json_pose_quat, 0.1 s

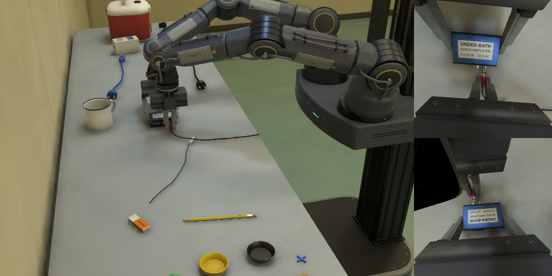R 650 -96 21, 1 61 -79, 100 -2 0, 85. L 633 -18 23, 0 0 -100, -100 3 0, 10. Camera 773 1281 723, -17 -85 -50, -98 21 -3
{"right": {"position": [0.650, -0.096, 0.021], "rotation": [0.228, -0.676, -0.661, -0.232], "gripper": 0.085}, "left": {"position": [0.633, -0.018, 0.023], "rotation": [0.000, 0.696, -0.718, 0.001], "gripper": 0.010}}

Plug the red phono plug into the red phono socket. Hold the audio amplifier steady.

{"right": {"position": [0.650, -0.096, 0.020], "gripper": 0.075}, "left": {"position": [0.632, -0.019, 0.023], "gripper": 0.000}}
